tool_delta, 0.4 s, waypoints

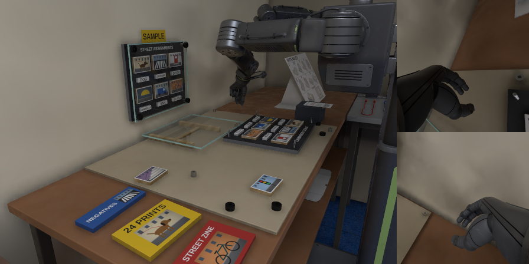R 220 102 1427, -1 100 0, -73 0 68, 24, tips 13 21 104, 20 57 105, 6 58 105, -8 34 55, -18 33 50. L 185 302 1293, 0 100 -2, 25 -2 -97, 25, tips 12 -20 104, 20 -58 105, 6 -58 105, -8 -34 55, -18 -33 50. Base. Camera 394, -1 32 95, 100 2 0

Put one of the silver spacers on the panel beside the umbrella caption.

R501500499500500500501t500500500i500499500r500500500l500500500 L588498519502500571501t500499500i500501500m500500500r500500500l501500499 B500500500
